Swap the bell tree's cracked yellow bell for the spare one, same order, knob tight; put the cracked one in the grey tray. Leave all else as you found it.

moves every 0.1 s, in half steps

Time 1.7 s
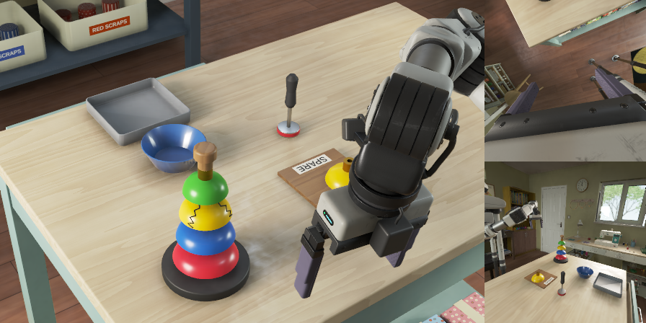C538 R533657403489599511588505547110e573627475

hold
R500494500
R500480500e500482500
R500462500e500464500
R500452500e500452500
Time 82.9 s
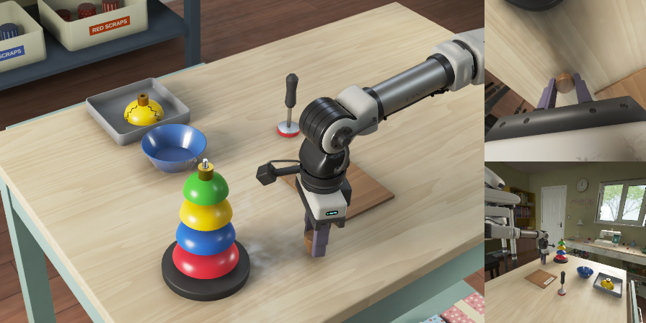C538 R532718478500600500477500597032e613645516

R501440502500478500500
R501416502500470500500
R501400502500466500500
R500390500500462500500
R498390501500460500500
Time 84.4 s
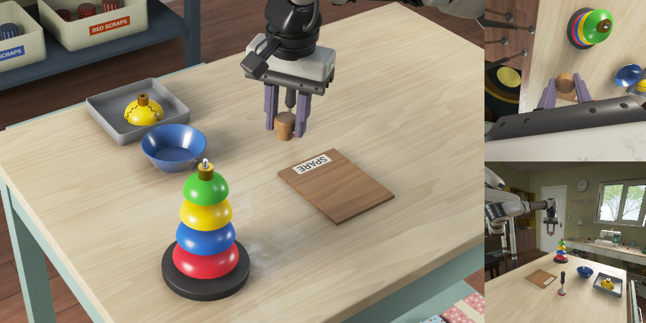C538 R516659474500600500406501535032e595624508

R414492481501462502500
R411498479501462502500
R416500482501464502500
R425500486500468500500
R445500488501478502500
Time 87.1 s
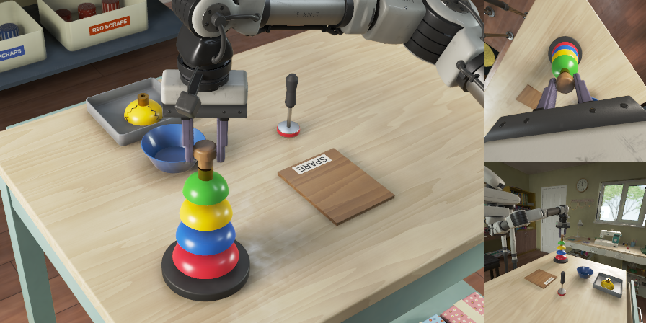C538 R490668468500600500400500496032e570631501

R500504500500526500500
R500504500500554500500
R500506500500584500500
R500506500500602500500
R500506500500612500500
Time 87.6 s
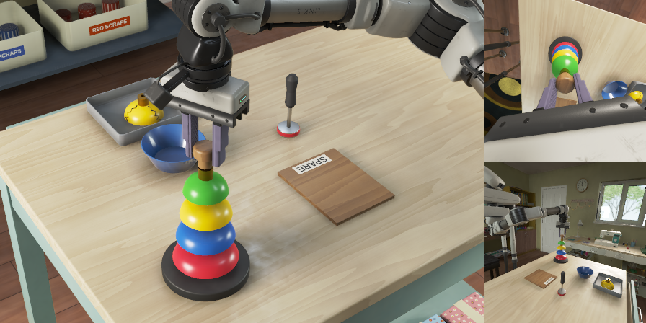C538 R490668468500600500416500554032e572627500

R500506500500612500500
R500506500500612500500
R500506500500614500500
R500506500500614500500e502496499
R501506502500614500500e501508504
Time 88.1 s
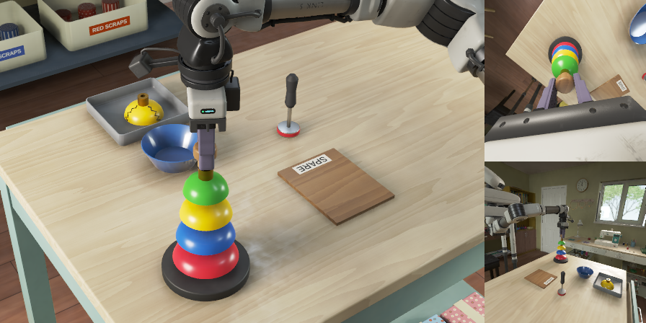C538 R490668467500600500498500600032e573622498

R499506502500612500500
R499506502500614500500e501504502
R499506502500614500500
R499506502500614500500e502500501
R501506502500614500500e501506504
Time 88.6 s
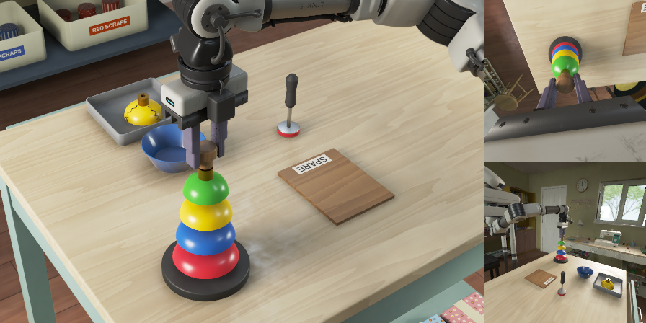C538 R490668467500600500582500557032e573622498

R501506502500614500500
R501506502500612500500e501502502
R501506502500612500500e499506502
R501506504500614500500
R501506504500612500500
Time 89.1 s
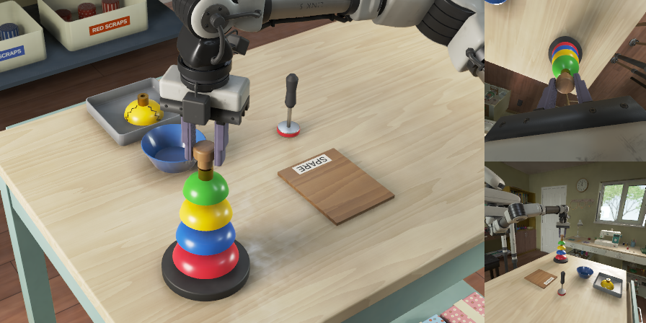C538 R489668467500600500593500464032e573622498

R501506504500596500500
R501506504500576500500e504496499
R501506504500544500500
R501506504500518500500
hold
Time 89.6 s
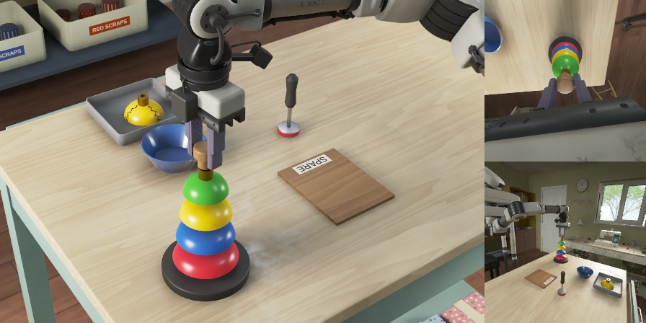C538 R489668467500600500568500427032e574619497

hold
R500500500
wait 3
R501502502500498500511
R503504503500494500500
R503506503500490500500
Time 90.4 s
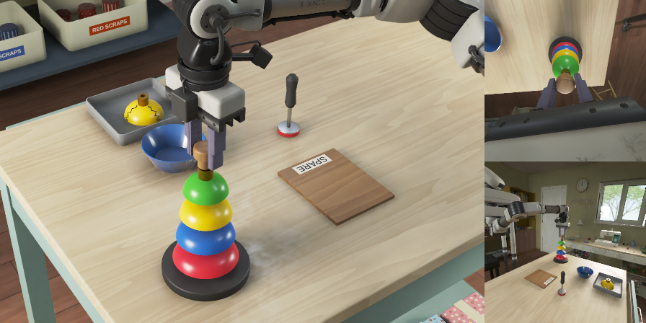C538 R490668467500600500569500428042e574619497

R501504502500484500500
R500500500500466500500
R499498498500442500500
R499500498500416500500
R498500501500398500500
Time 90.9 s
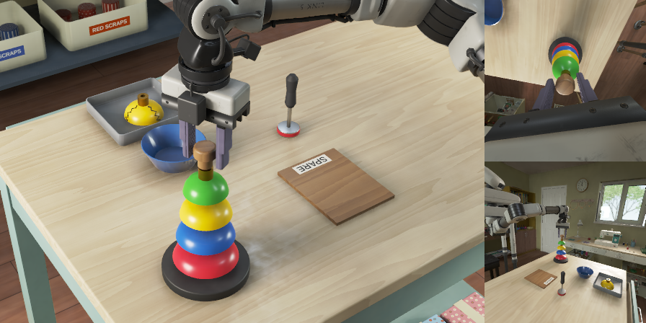C538 R490668468500600500592500460043e573622499

R500500500500390500500
R500500500500386500500
R499500498500386500500
R500500500501386502500e490530507
R500500500501386502500
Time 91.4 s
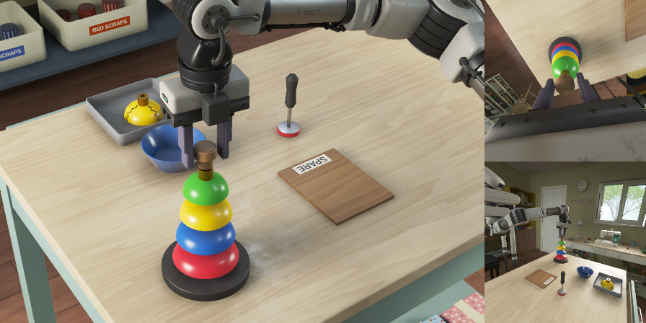C538 R490668468500600500584500555043e571629501

R500500500500386500500
R499498498502386499500
R499500498502386499500e499496498
R500500500500386500500
R501500502500386500500
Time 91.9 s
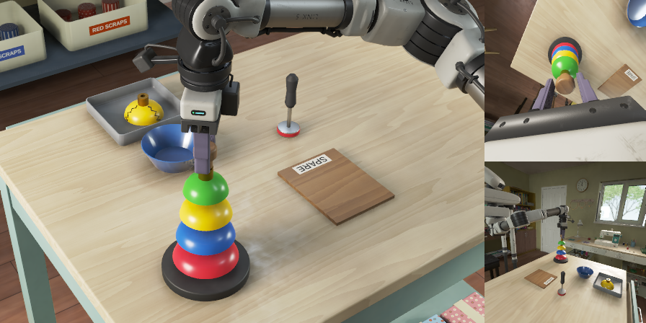C538 R490668467500600500499500600043e570632501

R500500500500386500500e502496499
R500500500500386500500
R500498500500386500500
R500500500500386500500e500500500
R499500502500386500500e504488499
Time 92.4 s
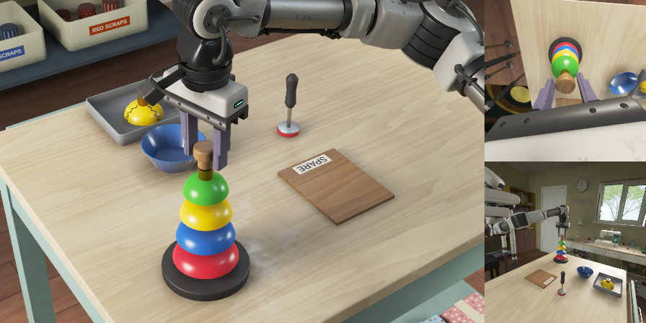C538 R490668467500600500415500553043e570633501

R501500502500386500500
R502500499500386500500e496508501
R500500500500386500500e501494498
R500498500500386500500
R500498500500386500500
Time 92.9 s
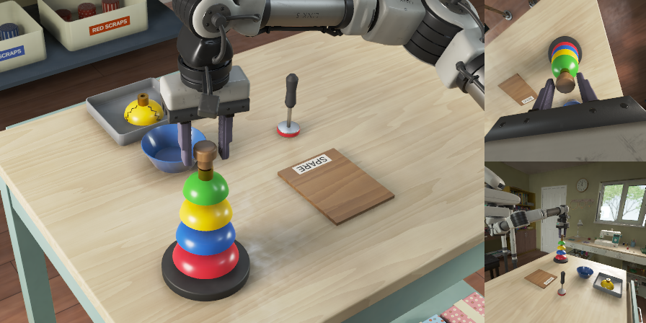C538 R490668468500600500409500458043e571632501

R499500498500386500500e500498500
R498500501500386500500e504490499
R500500500502386499500
R502500499500388500483
R500500500500404500500
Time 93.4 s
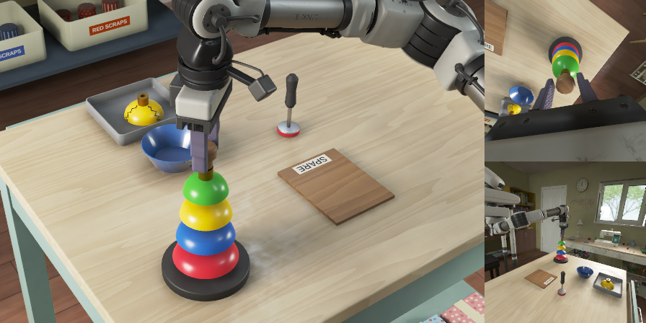C538 R490668467500600500486500401043e570633501

R500500500500426500500
R500500500500460500500
hold
hold
hold
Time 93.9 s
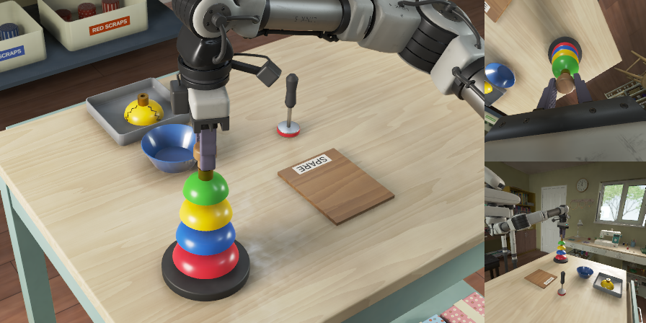C538 R490668467500600500520500402032e569635501

R500500500500530500490
R500500500500560500500
R501500502500588500500
R501502502500604500500
R501502502500614500500
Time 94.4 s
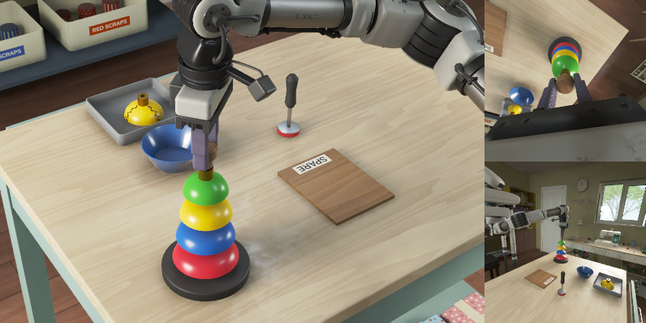C538 R490668467500600500466500406032e570632501

R501502502500616500500
R501502502500616500500
R501504502500616500500
R501504502500616500500
R501504502500616500500
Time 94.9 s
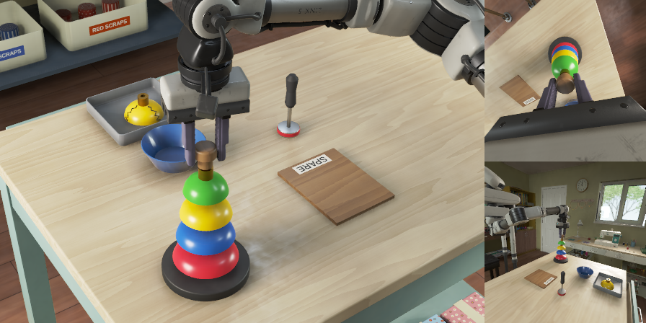C538 R490668467500600500402500480032e572626500

R501504502500616500500
R501504502500616500500e503490497
R501504502500618500500
R501504502500618500500e501504502
R501504502500616500500e501508504
